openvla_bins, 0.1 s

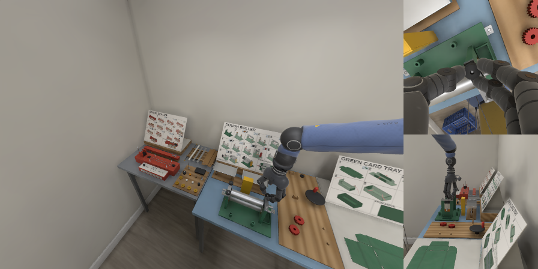R 344 311 703, 0 83 56, 59 45 -67, 13, tips 0 -19 176, 15 18 177, -15 15 177. Base. Camera 828, 0 -83 -56

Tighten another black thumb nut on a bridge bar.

129 128 128 128 159 148 0 128 128 128 128 128 128 128 128 128 128 128 128
